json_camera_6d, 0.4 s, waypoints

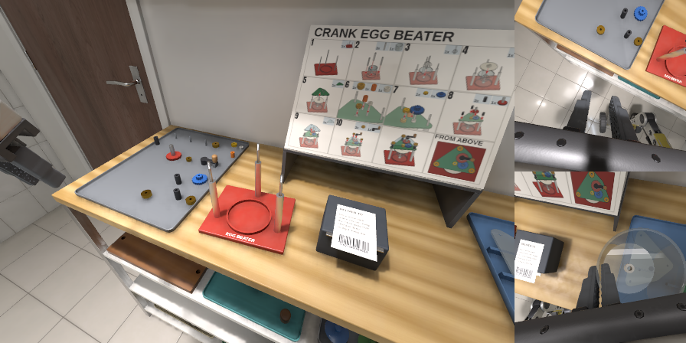R 409 28 286, -1 45 89, 100 -4 4, 5. L -306 7 309, 5 55 83, 99 9 -12, 27. Base. Camera 420, 0 -80 -60
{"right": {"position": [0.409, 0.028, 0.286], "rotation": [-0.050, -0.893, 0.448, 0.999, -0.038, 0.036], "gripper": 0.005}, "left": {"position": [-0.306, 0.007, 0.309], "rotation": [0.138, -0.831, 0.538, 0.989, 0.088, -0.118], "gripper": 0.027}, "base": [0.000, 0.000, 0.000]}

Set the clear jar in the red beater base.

{"right": {"position": [0.263, -0.004, 0.302], "rotation": [-0.211, -0.878, 0.430, 0.972, -0.145, 0.183], "gripper": 0.000}, "left": {"position": [-0.306, 0.007, 0.309], "rotation": [0.138, -0.831, 0.538, 0.989, 0.088, -0.118], "gripper": 0.027}, "base": [0.000, 0.000, 0.000]}
